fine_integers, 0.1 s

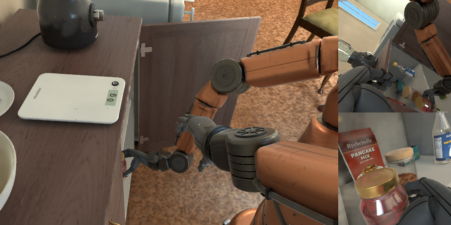R 591 -285 58, 83 35 -44, 40 -92 2, 61, tips 12 3 104, 17 76 105, 3 76 105, -11 75 102. L 416 -69 402, 14 -26 -95, -17 94 -29, 76, tips 13 5 104, 18 -84 105, 3 -84 106, -10 -84 102. Camera 545 310 845, -13 -73 -67, -99 11 7
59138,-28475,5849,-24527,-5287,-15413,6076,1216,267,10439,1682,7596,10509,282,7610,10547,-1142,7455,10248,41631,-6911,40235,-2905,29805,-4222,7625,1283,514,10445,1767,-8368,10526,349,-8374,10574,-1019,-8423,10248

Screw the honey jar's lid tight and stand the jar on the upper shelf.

63223,-29109,5188,-24542,-5334,-15380,4564,1583,4860,9247,1700,5058,10222,386,6224,10331,-1061,6818,10247,41594,-6922,40244,-2867,29826,-4198,7650,1245,580,10447,1750,-8439,10526,354,-8355,10575,-1013,-8416,10252
